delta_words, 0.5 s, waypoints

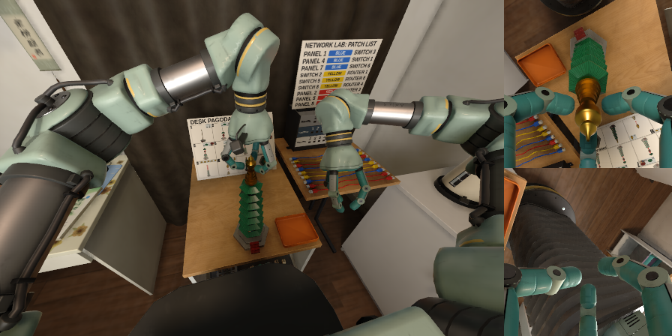R 235 352 263, 13 80 -58, 17 -60 -79, 22, tips 0 -16 133, 18 10 147, -18 11 146. L -3 275 321, 0 100 0, -96 0 -27, 31, tips 0 23 133, 20 -11 132, -20 -11 133. Base. Camera 613, 0 66 75, 100 0 0

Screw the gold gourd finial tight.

R right 0 tipaway 0 close 1t500500500i500500501m500499500 L right 0 ccw 3 close 13t500495500i491505501m505502500 B500500500
